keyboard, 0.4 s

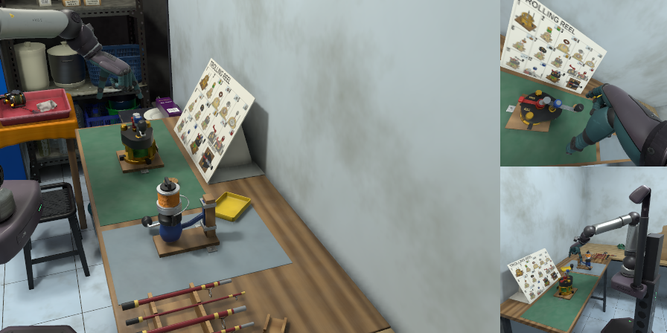R -365 531 1385, 1 100 0, 100 -1 5, 71, tips 15 -12 123, 15 105 124, 6 43 74, -10 40 66, -22 39 59. Base. Camera 794, 1 48 88, 100 -3 0

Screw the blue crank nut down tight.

> a12 r7 s15
